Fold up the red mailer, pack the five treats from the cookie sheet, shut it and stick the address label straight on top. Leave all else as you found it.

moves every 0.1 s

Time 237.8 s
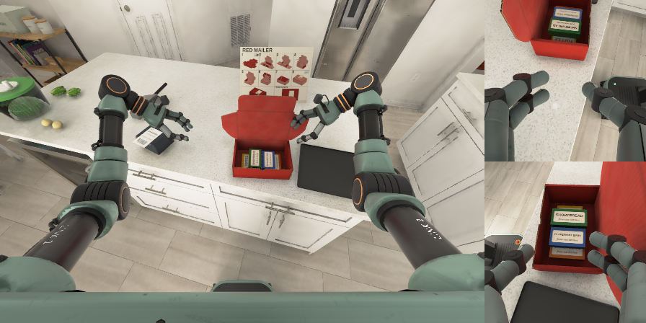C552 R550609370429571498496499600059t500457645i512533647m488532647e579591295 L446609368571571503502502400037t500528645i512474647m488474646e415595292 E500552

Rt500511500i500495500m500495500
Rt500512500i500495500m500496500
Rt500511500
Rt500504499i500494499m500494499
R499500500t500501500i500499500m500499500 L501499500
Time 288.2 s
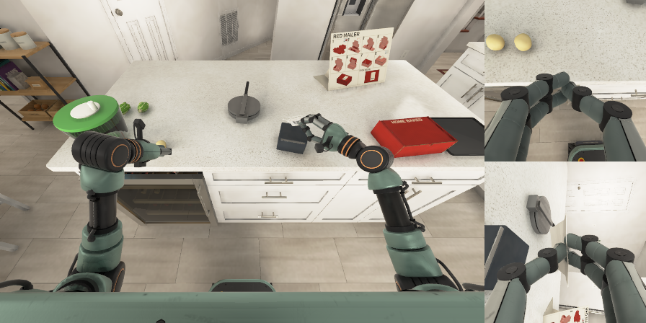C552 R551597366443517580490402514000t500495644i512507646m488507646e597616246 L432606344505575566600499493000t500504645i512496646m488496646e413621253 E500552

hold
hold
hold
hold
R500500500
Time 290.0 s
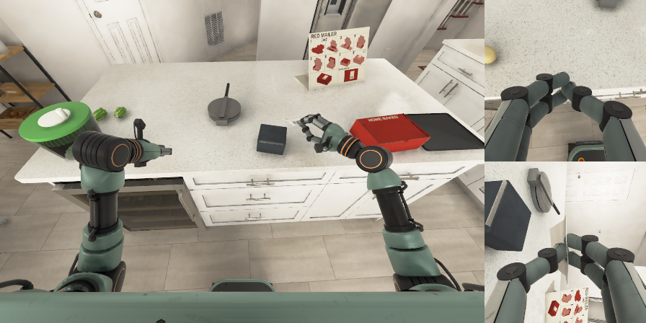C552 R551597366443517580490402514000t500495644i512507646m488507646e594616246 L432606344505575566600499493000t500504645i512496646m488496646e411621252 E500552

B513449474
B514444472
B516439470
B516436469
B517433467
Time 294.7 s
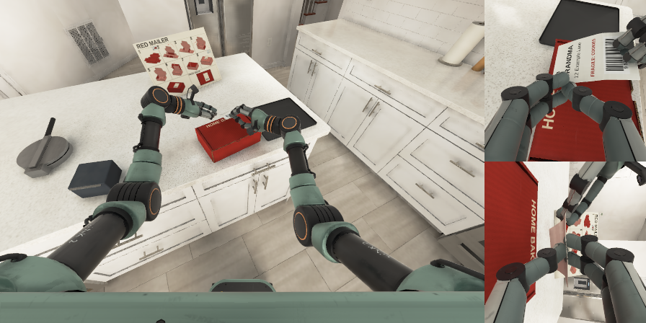C552 R490609393417517553485401509000t500494644i512506646m488506646e545608282 L468612400565557550561500421000t500505645i512496647m488496646e433598293 E500552

hold
hold
hold
hold
R501499499 L500499500
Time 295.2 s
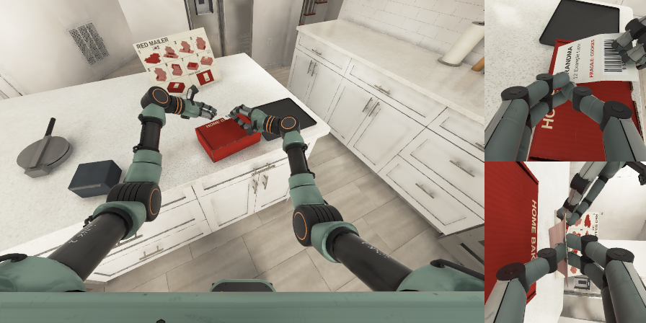C552 R490609393417517553485402509000t500494644i512506646m488506646e544608283 L468612400565557550561500421000t500505645i512496646m488496646e432598294 E500552

R502498499 L500499500
hold
hold
hold
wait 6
R501504499499500499500 L509502505
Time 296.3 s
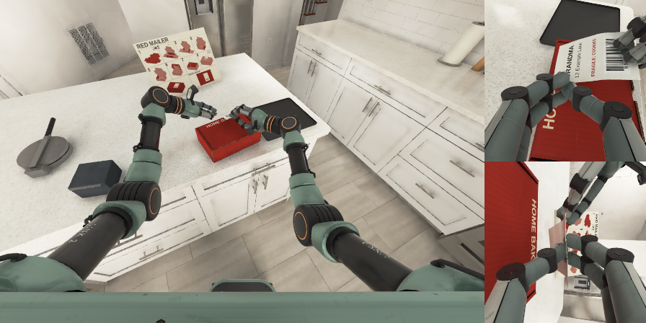C552 R491609393417517553485402509000t500494644i512506646m488506646e545608283 L468612401565557550561500421000t500505645i512496646m488496646e432598294 E500552

R501508499498499499500 L517506511
R502510500498499499500 L522507514
R503510500498500499500 L520507513
R503509499498500499500 L520506513
R502509498498500499500 L518507512
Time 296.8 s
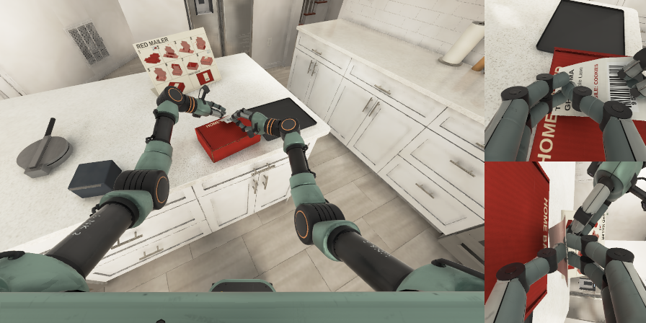C552 R491615394417521552483402513000t500494644i512506646m488506646e545607283 L477616408565557550561500421000t500505645i512496646m488496646e439590299 E500552

R501505499 L513509504
R501501499500500499500 L507511496
L504512493
L503511493
L503512492
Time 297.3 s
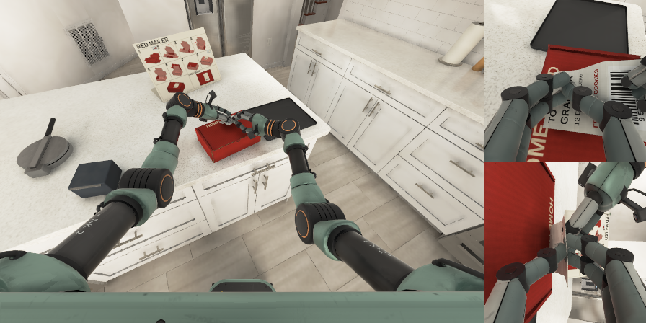C552 R492616394417522552482403514000t500494644i512506646m488506646e546607284 L482622408565557550561500421000t500505645i512496646m488496646e441591299 E500552

L504511493t500494498i500505498m500504498
Rt500515493i500483491m500486492 L503509494t500485492i500512494m500511495
Lt500477485i500519489m500518490
Lt500480488i500517491m500516492
R498498500 Lt500481488m500516492
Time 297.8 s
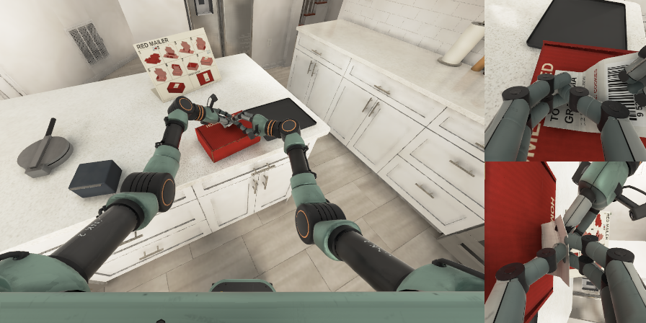C552 R492617394418523552482403514000t500494644i512507646m488504645e546607284 L483624408565557550561500421000t500500643i512498645m488498645e442593298 E500552

R500499500500500500500 Lt500481488i500517491m500517491
Lt500482488i500516491m500516491
R499499499m500488494 Lt500483489m500515492
Lm500515492
Rt500513494i500485492m500490495 Lt500482488m500516492
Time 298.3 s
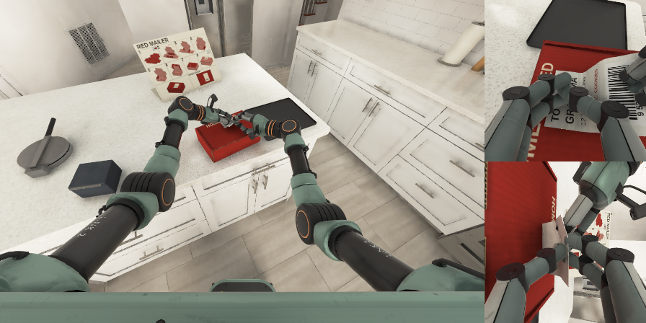C552 R492617394418523552482403515000t500494644i512507646m488504645e546608284 L483624407565557550561500421000t500500643i512499645m488498645e442593298 E500552

R497497500t500506498i500493497m500496498
R496497500t500499500i500501500m500501500
R496497500501500500500t500498500i500502500m500502500 Lt500483489m500515492
Rt500496500i500502500m500503500
Rt500495500i500502499m500504500 L500505498
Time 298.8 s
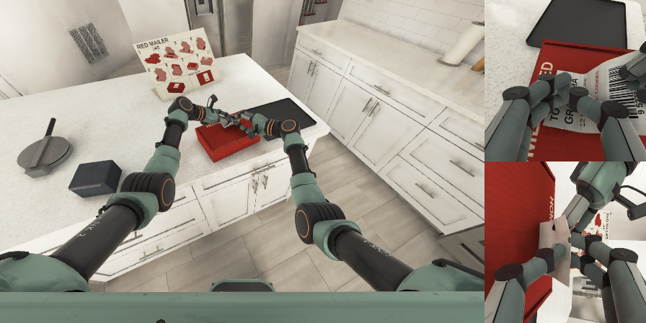C552 R492616394418523552482403514000t500492644i512512647m488506645e546607284 L483624407565557550561500421000t500500643i512499645m488498645e442593298 E500552

Rt500491501i500505499m500509500
Rt500489502i500506500m500508501
Rt500488502i500505500m500507501
Rt500488503i500502500
Rt500489503
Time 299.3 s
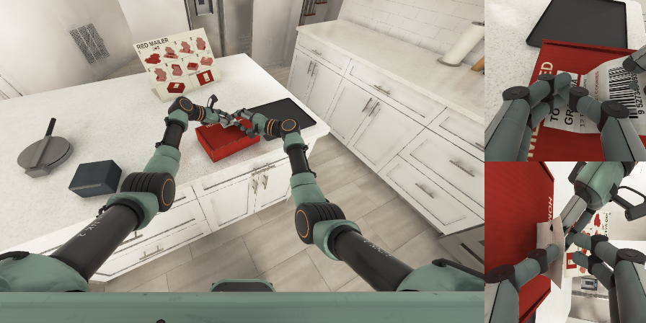C552 R492616394418522552482403513014t500485644i512517646m488515646e546607284 L483625408565557550561500421000t500500643i512499645m488499645e442593298 E500552

Lt500482489
R498502499t500491503
R502501494t500492503 Lt500483489
R506500488t500493503m500501500 Lt500484490i500515492m500514493
R509499483
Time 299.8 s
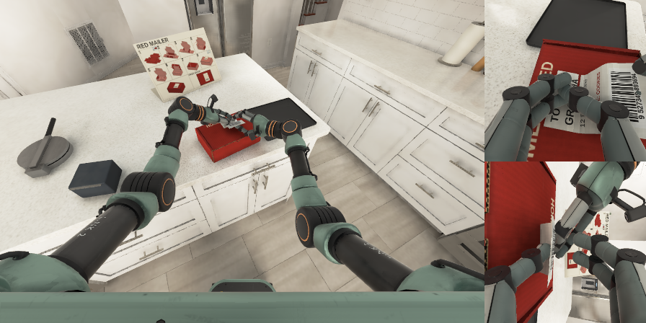C552 R493616392418523552482403514024t500475647i512517646m488516646e546609281 L483625407565557550561500421000t500500643i512499645m488499644e442593298 E500552

R510499481t500501500 Lt500483489m500514493
R507498488t500505499
R503499495t500507498 Lt500484490m500514493
Lm500514493
Rt500504499
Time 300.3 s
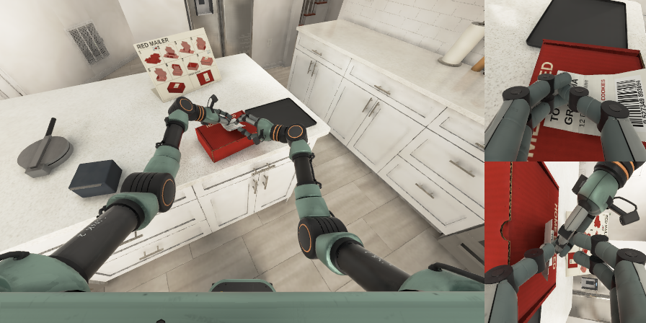C552 R496616387418523552482403514019t500480646i512517646m488517646e548613277 L483625407565557550561500421000t500500643i512499645m488499645e442593298 E500552

Li500514492m500513493
Lt500488492i500511494m500509495
Lt500493495i500507496m500506497
Lt500497497i500504498m500502499
Lt500500499i500501500m500499501
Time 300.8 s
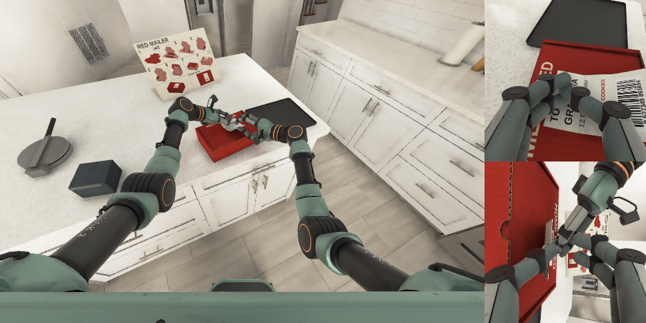C552 R496616387418523552482403514017t500482645i512517646m488517646e548613277 L483625407565557550561500421000t500502643i512498645m488499644e442593298 E500552

R505496501 Lt500502501i500498501m500497502
R515490505
R523486508 L501504495t500501500
R526484510 L505504490m500497502
R527484509 L509505485m500497501
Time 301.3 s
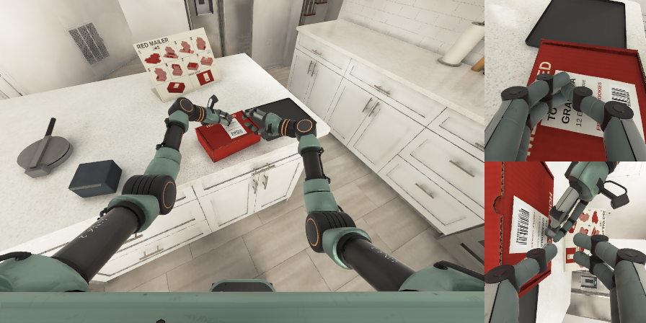C552 R505611390418523552482403514017t500482645i512517646m488517646e554611281 L484624406565557551561501421000t500504643i512497646m488495646e443595296 E500552

R526484509 L511505481t500501500
R521487506 L511506480m500501499
R510492502 L510506482m500503499
R502498500 L510506482m500504499
L510506482m500505499
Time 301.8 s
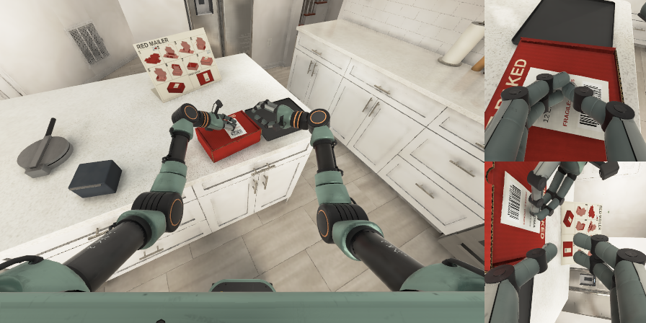C552 R513606393418523552482403514017t500482645i512517646m488517646e560608284 L489624398565556551561501421000t500505643i512497646m488491647e446603289 E500552

L511507482
L511506482
L511505482m500504499
L510505482
L509505485m500504499
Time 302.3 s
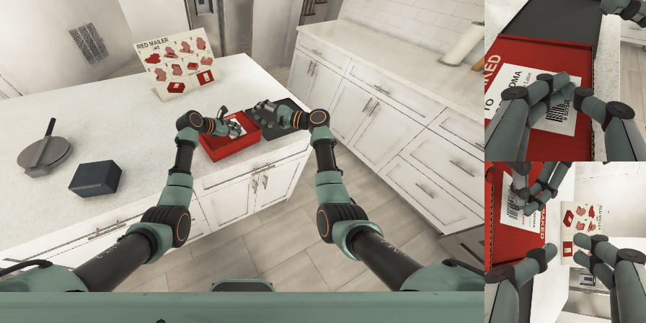C552 R513606393418523552482403514017t500482645i512517646m488517646e560608284 L494625390565556551561501421000t500505643i512497646m488494647e451609282 E500552

L505505491
hold
hold
R500499500
Lt500499500i500501500
R503498501t500492500i500508500m500508500 L500498497t500501500i500499500m500502499
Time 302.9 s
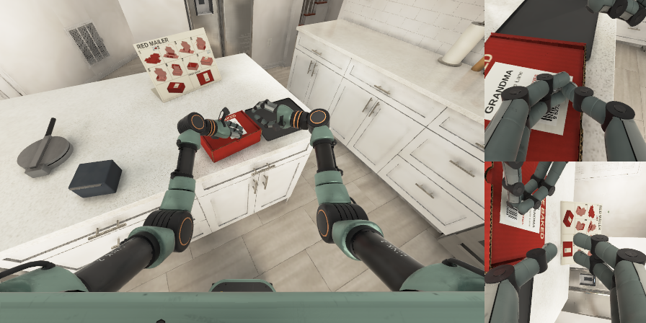C552 R513606393418522552482403514017t500482645i512517646m488517646e560608284 L495625388565556551561501421000t500505643i512497646m488494647e452610281 E500552

R508497504t500486500i500514500m500514500 L500484497t500509502i500491501m500495500
R511496506 L495473493t500518502i500482501m500485500
R513495506 L484475483t500520502i500480501m500482501
R513494506 L475482474t500514500m500486500
R512494506 L471483471t500506500m500492500
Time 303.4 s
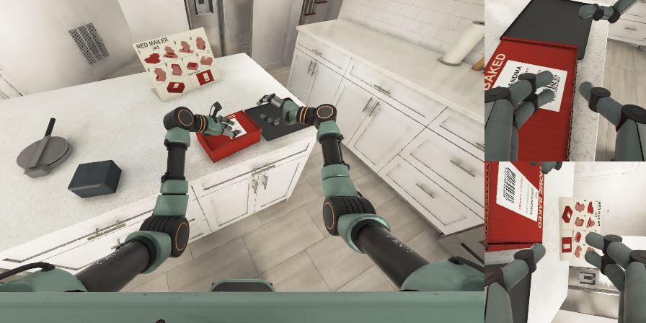C552 R519604397418522552482403514045t500469645i512531646m488530646e563605287 L488615380565557550561500421030t500525645i512477647m488479647e449612278 E500552

R509496505 L470483471
R505497502 L471484472
R501499500 L477488478
L489493488i500500499
Lt500499500i500501499
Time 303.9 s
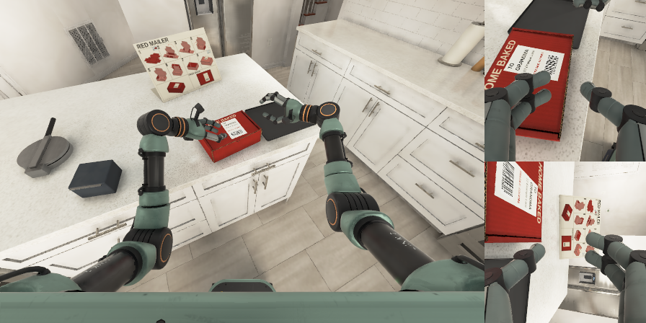C552 R522603398418523552482403514045t500468645i512531646m488530646e566603289 L477609370565557550561500421033t500526645i512476647m488476647e439617272 E500552

hold
hold
hold
hold
hold
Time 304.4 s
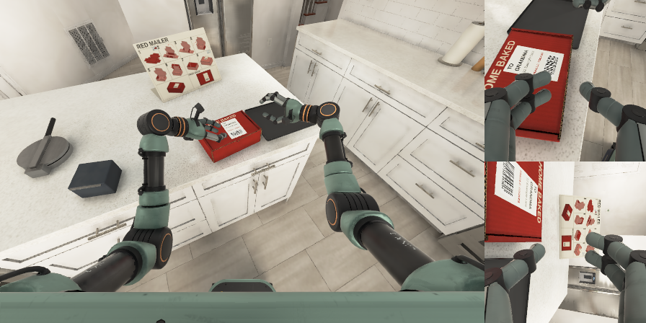C552 R521603398418523552482403514045t500468645i512531646m488530646e565603289 L477609370565557550561500421032t500525645i512476646m488476647e439617272 E500552

hold
hold
hold
hold
hold
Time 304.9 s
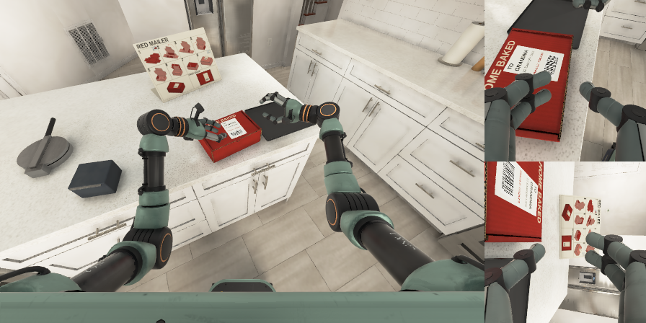C552 R521604398418523552482403514045t500468645i512531646m488530646e565603289 L477609370565557550561500421032t500525645i512476646m488476647e439617272 E500552

hold
hold
hold
hold
hold
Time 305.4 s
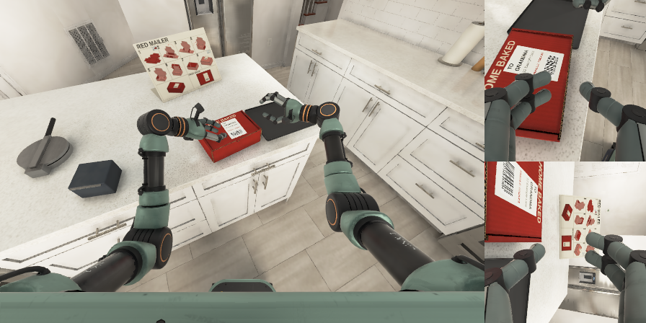C552 R521604398418523552482403514045t500468645i512531646m488530646e565603289 L477609370565557550561500421032t500525645i512476646m488476647e439617272 E500552

done
